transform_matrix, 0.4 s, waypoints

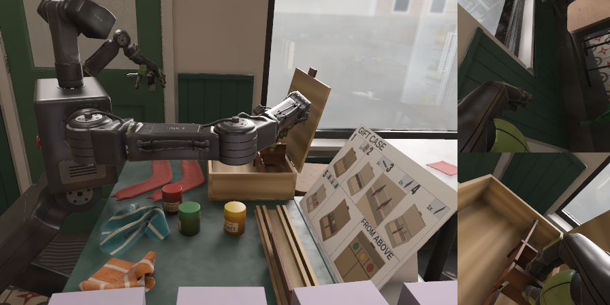R 597 -109 930, 1 15 -99, 31 94 14, 0, tips 15 39 123, 24 54 125, 7 53 125, -10 43 56, -22 41 51. L 356 499 1029, 0 0 -100, -100 0 0, 96, tips 15 12 123, 21 -106 124, 4 -106 125, -13 -107 122, -28 -104 102. Base. Camera -16 -988 1347, 43 82 -38, 89 -45 4
right matrix: -0.951 0.309 0.007 0.597 0.306 0.941 0.145 -0.109 0.039 0.140 -0.989 0.930; gripper: 0.000; thumb: 0.015 0.039 0.123; index: 0.024 0.054 0.125; middle: 0.007 0.053 0.125; ring: -0.010 0.043 0.056; little: -0.022 0.041 0.051
left matrix: -0.001 -1.000 -0.002 0.356 -1.000 0.001 -0.002 0.499 0.002 0.002 -1.000 1.029; gripper: 0.096; thumb: 0.015 0.012 0.123; index: 0.021 -0.106 0.124; middle: 0.004 -0.106 0.125; ring: -0.013 -0.107 0.122; little: -0.028 -0.104 0.102
base: 0.000 0.000 0.000

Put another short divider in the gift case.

right matrix: -0.951 0.309 0.007 0.597 0.307 0.941 0.145 -0.109 0.038 0.140 -0.989 0.920; thumb: 0.024 0.073 0.105; index: 0.019 0.036 0.116; middle: 0.004 0.032 0.111; ring: -0.010 0.043 0.055; little: -0.021 0.041 0.051
